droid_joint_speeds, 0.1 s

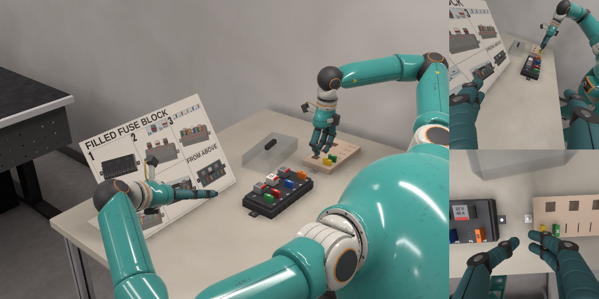R joints 133 92 -90 125 -75 86 -35, 436 -262 98, 9 -2 -100, 7 -100 3, 13, tips 0 -16 146, 12 14 146, -12 14 147. L joints 18 91 27 107 147 -69 45, 440 270 195, 18 -88 -44, -94 -29 19, 126, tips 0 75 145, 12 -74 147, -12 -74 147. Torso joints 371. Base. Camera -332 859 814, 64 -60 -47, -70 -72 -4

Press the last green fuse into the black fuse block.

[-0.25, 0.50, 0.00, -0.14, -0.09, -0.08, -0.67, 0.89, 0.000, 0.000, 0.000, 0.000, 0.000, 0.000, 0.000, 0.000, 0.000, -0.01, 0.00, 0.01, 0.01, 0.00, 0.00, 0.01, 0.00, 0.000, 0.000, 0.000, 0.000, 0.000, 0.000, 0.000, 0.000, 0.000, 0.000, 0.000, 0.000, 0.00]
